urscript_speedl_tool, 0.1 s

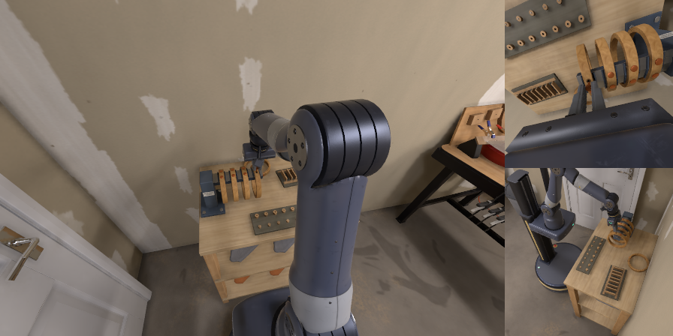R 19 496 541, -5 98 22, -98 -1 -20, 12. Base. Head -10 43. Camera 711, 0 68 73, 100 0 0

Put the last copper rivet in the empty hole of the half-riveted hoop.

speedl(in_tool([0.000, -0.001, 0.058, 0.00, 0.00, 0.00]), a=5)
rq_move(255)
set_base([0.000, 0.000, 0.00])
set_head([0.00, 0.00])
